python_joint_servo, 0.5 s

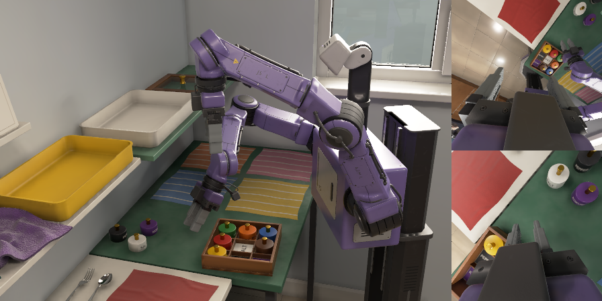R joints 108 32 76 111 -88 -72 81, 534 -6 866, 52 25 -82, 43 -90 0, 29. L joints 161 10 27 50 47 -154 81, 474 215 1231, 0 0 -100, 0 -100 0, 94. Torso joints 593. Base. Camera 557 1340 1709, -9 -91 -41, -99 11 -3
right.servo_j([1.884, 0.551, 1.334, 1.938, -1.534, -1.253, 1.422])
right.gripper.move(0.029)
left.servo_j([2.802, 0.170, 0.476, 0.872, 0.814, -2.695, 1.410])
left.gripper.move(0.094)
torso.move(0.593)
base.move(0.000, 0.000, 0.000)

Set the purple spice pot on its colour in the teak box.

right.servo_j([1.852, 0.636, 1.298, 1.738, -1.517, -1.206, 1.279])
right.gripper.move(0.032)
left.servo_j([2.802, 0.170, 0.476, 0.872, 0.813, -2.694, 1.410])
base.move(0.000, 0.000, 0.001)
